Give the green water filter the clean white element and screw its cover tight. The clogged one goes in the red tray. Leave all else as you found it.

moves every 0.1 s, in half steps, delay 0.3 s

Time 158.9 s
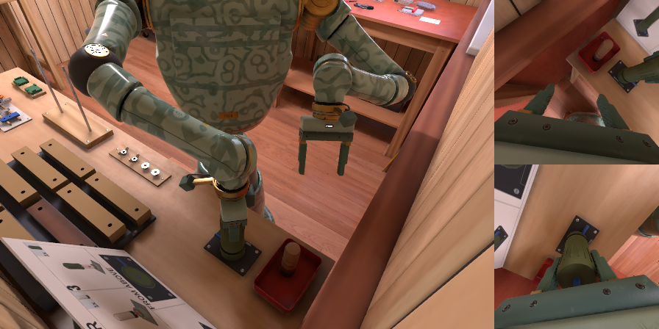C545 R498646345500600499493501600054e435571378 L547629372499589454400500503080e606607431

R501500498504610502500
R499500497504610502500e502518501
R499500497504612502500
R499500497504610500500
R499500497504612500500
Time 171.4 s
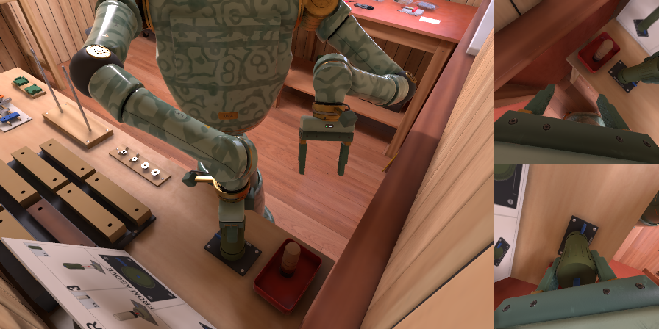C545 R498647345499600498508502600054e435572378 L547629372499589454400500503080e606607431

R498500499504608500500
R498500499504606500500
R498500499504608500500
R498500499504608500500
R498500499504606500500
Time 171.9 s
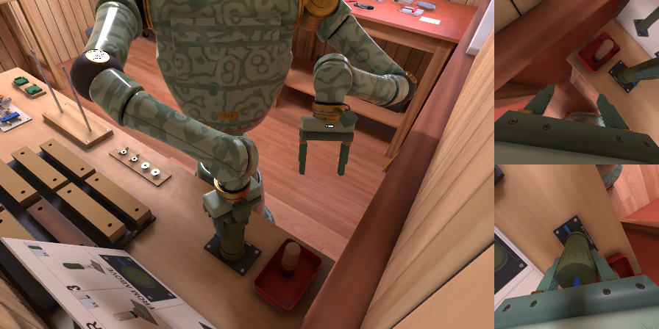C545 R498647345499600498588502548054e435574378 L548629372499589454400500503080e606607431

R498500499503606497500e496524500
R499500497503608497500
R499500497503604497500
R499500497503578497500
R499500497503556497500
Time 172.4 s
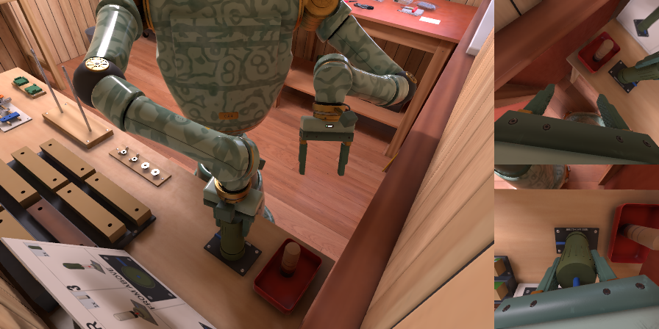C545 R498647345498600499588501453054e434577378 L548629372499589455400500503080e606607431

R499500497502546496500
R499500497502542496500
R500500500499490502500
hold
hold
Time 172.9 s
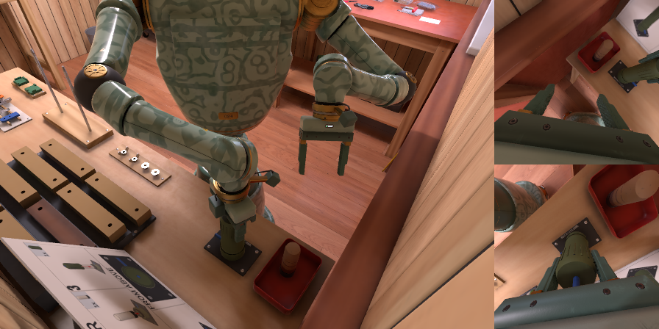C545 R498647345499600500549500413055e434580378 L547629372499589455400500503080e606607431

hold
hold
R502500501499512502500
R502500501499524502500
R502500501499520502500
hold
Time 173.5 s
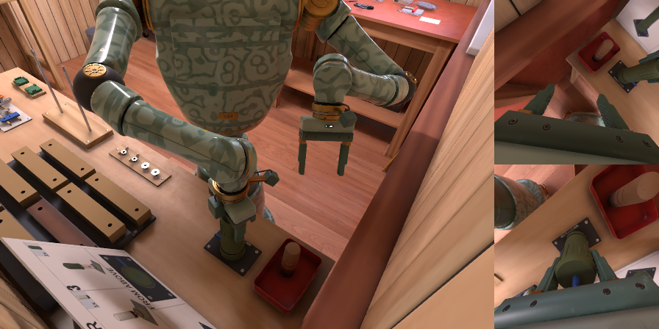C545 R498647345499600500554500416054e433580378 L547629372499589455400500503080e606607431

hold
R504500502499510502500
R504500502498514504500
R502500501499516502500
hold
hold
